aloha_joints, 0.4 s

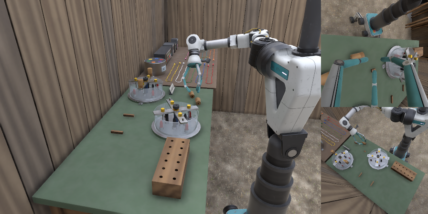R joints 97 114 -103 93 -57 92 112, 265 -503 96, 4 60 -80, 71 55 45, 46, tips 0 -29 199, 25 14 200, -25 15 199. Torso joints 305. Base. Camera 489 738 625, -2 -89 -45, -100 3 -2
[1.689, 1.994, -1.793, 1.629, -0.995, 1.598, 1.963, 0.26, 0.000, -0.029, 0.199, 0.025, 0.014, 0.200, -0.025, 0.015, 0.199, 0.305, 0.000, 0.000, 0.000]

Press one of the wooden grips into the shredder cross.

[1.641, 1.992, -1.854, 1.490, -0.898, 1.637, 2.072, 0.26, 0.000, -0.030, 0.199, 0.026, 0.015, 0.200, -0.025, 0.015, 0.200, 0.306, 0.000, 0.000, 0.000]
